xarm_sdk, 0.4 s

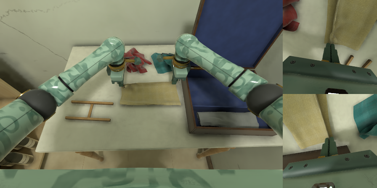R 537 -159 36, 0 0 -100, 100 0 0, 2. L 523 98 36, 1 0 -100, -100 1 -1, 1. Base. Head 0 58. Camera 133 0 566, 53 0 -85, 0 -100 0
right.set_servo_cartesian([537.2, -159.5, 36.3, -179.8, -0.1, 89.9])
right.set_gripper_position(15)
left.set_servo_cartesian([523.3, 98.3, 35.9, -179.3, 0.2, -90.4])
left.set_gripper_position(8)
base.move(0.0, 0.0, 0.0)
head.move(0.0, 58.0)

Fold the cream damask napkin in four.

right.set_servo_cartesian([540.6, -158.9, 22.4, -179.9, 0.2, 89.9])
right.set_gripper_position(27)
left.set_servo_cartesian([535.7, 100.6, 22.4, -179.3, 0.5, -90.5])
left.set_gripper_position(18)
base.move(0.0, 0.1, 0.0)
